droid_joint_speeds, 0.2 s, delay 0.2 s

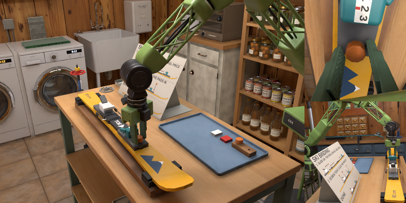R joints -6 42 91 0 47 -122, 921 95 946, 0 0 -100, -78 -62 0, 34. Torso joints 605. Base. Camera 1059 976 1487, -19 -89 -40, -98 22 -2

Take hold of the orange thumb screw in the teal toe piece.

[0.00, 0.00, 0.00, 0.00, 0.00, 0.00, 0.82, 0.000, 0.000, 0.000, 0.00]
